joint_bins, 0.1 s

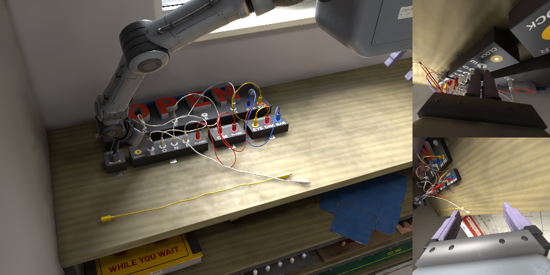R joints -53 50 34 132 -73 -5 -70, 210 -320 240, 13 51 -85, -18 -83 -53, 94. L joints 32 62 -90 52 -11 44 34, 377 511 33, 32 -56 -76, 87 50 0, 11. Torso joints 627. Base. Camera -694 686 897, 74 -27 -62, -34 -94 0

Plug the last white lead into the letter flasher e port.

128 128 128 128 128 128 128 255 128 125 127 125 127 129 128 0 128 128 128 128
